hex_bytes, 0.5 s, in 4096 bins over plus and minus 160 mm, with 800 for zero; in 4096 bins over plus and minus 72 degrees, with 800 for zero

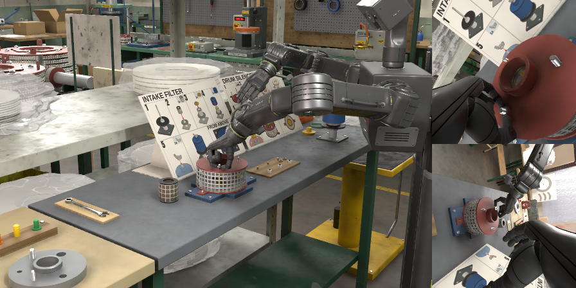R 108 382 1814, -52 84 15, -27 0 -96, 72, tips 13 -3 104, 18 82 105, 4 81 105, -11 82 102, -23 82 89. L 12 532 1555, -9 98 -15, 82 -1 -57, 7, tips 15 -26 90, 15 -54 91, 5 -38 53, -8 -36 47, -18 -35 43. Base. Camera 614, 0 28 96, 100 -1 0

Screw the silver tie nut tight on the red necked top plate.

8007FC8018008008001AD8008008008008008008008008008008008008008008008068037FB7A27F7621FFF8077977DA80485A7D780180986580481A864803815854800800800
